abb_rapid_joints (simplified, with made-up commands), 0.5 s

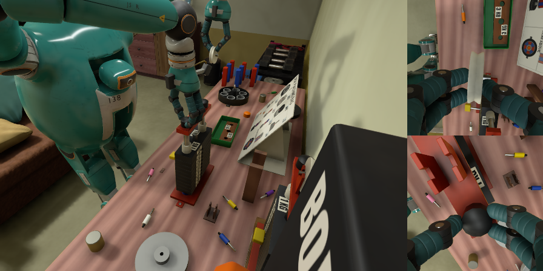R joints 123 58 -102 100 118 -73 84, 459 -122 312, 3 6 -100, 91 -42 0, 23, tips 0 -20 145, 12 20 146, -12 20 146. L joints 130 72 -97 101 -56 93 51, 413 213 414, -4 0 -100, 100 -1 -4, 9, tips 0 13 145, 12 -12 146, -12 -13 146. Torso joints 479. Base. Camera 675 -569 623, -28 75 -60, 93 37 4
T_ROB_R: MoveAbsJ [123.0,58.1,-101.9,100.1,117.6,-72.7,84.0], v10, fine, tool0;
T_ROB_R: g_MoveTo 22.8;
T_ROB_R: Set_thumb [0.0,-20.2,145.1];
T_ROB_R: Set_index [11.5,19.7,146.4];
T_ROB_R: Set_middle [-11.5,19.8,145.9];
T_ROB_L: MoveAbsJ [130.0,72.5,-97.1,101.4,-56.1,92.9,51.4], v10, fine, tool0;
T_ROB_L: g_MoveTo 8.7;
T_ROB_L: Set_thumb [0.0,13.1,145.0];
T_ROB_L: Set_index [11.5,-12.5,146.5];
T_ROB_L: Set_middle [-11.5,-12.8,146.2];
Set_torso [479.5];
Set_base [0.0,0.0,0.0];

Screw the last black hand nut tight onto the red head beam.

T_ROB_R: MoveAbsJ [129.7,55.3,-112.2,97.8,124.9,-68.7,146.1], v100, fine, tool0;
T_ROB_R: g_MoveTo 8.1;
T_ROB_R: Set_thumb [0.0,-4.3,139.1];
T_ROB_R: Set_index [11.5,9.0,142.7];
T_ROB_R: Set_middle [-11.5,7.7,142.0];
T_ROB_L: MoveAbsJ [130.0,72.4,-97.2,101.3,-56.1,92.9,51.5], v10, fine, tool0;
T_ROB_L: g_MoveTo 0.0;
T_ROB_L: Set_thumb [0.0,-1.7,138.4];
T_ROB_L: Set_index [11.5,-0.2,141.5];
T_ROB_L: Set_middle [-11.5,-1.8,142.1];
Set_base [-0.1,0.0,0.0];
